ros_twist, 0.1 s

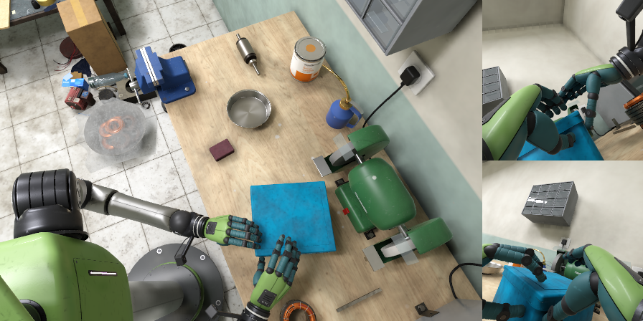R 472 32 118, 42 77 -47, 51 23 83, 96, tips 14 -12 123, 21 106 124, 4 106 125, -13 107 122, -28 104 102. L 429 62 93, 85 -46 -25, -22 13 -97, 41, tips 15 -19 124, 21 -75 125, 4 -76 125, -12 -76 122, -27 -78 109. Camera 380 -16 953, 9 35 -93, 97 -25 -1

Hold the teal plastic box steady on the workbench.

right_twist: {linear: {x: 0.000, y: 0.000, z: 0.000}, angular: {x: 0.00, y: 0.00, z: 0.00}}
right_gripper: {position: 0.096}
right_thumb: {thumb_x: 0.000, thumb_y: 0.000, thumb_z: 0.000}
right_index: {index_x: 0.000, index_y: 0.000, index_z: 0.000}
right_middle: {middle_x: 0.000, middle_y: 0.000, middle_z: 0.000}
right_ring: {ring_x: 0.000, ring_y: 0.000, ring_z: 0.000}
right_little: {little_x: 0.000, little_y: 0.000, little_z: 0.000}
left_twist: {linear: {x: 0.000, y: 0.000, z: 0.000}, angular: {x: 0.00, y: 0.00, z: 0.00}}
left_gripper: {position: 0.033}
left_thumb: {thumb_x: 0.000, thumb_y: -0.020, thumb_z: 0.000}
left_index: {index_x: 0.000, index_y: 0.030, index_z: 0.000}
left_middle: {middle_x: 0.000, middle_y: 0.020, middle_z: 0.000}
left_ring: {ring_x: 0.000, ring_y: 0.020, ring_z: 0.000}
left_little: {little_x: 0.000, little_y: 0.020, little_z: 0.000}
